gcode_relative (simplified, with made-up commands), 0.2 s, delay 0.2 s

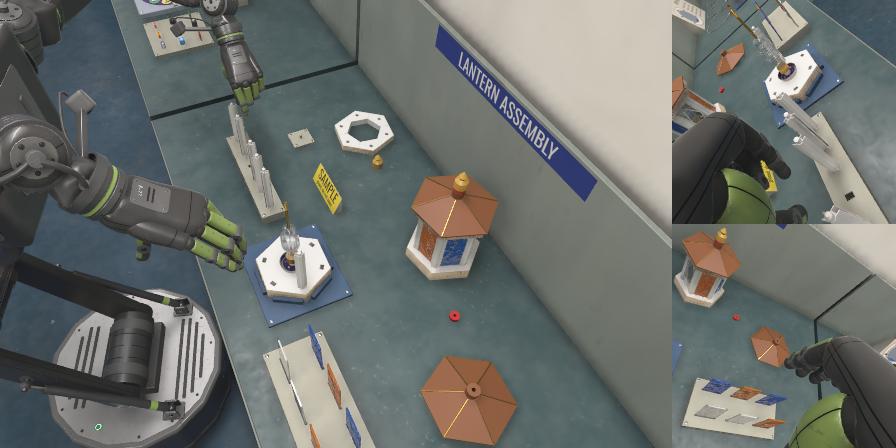R 399 -284 1201, 0 0 -100, 100 0 0, 96, tips 15 -12 123, 21 106 124, 4 106 125, -13 107 122, -28 104 102. L 421 290 956, 1 -3 -100, -32 95 -3, 14, tips 15 -27 125, 15 -68 125, 6 -44 74, -10 -40 66, -21 -39 59. Base. Camera 547 -664 1731, 6 60 -80, 100 -10 0

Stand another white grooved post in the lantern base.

T1 G91 G1 X-0.6 Y0.6 Z0.3
T2 G91 G1 X-8.7 Y17.7 Z-11.8 A-0.1 B-0.2 C-0.2 S14.3
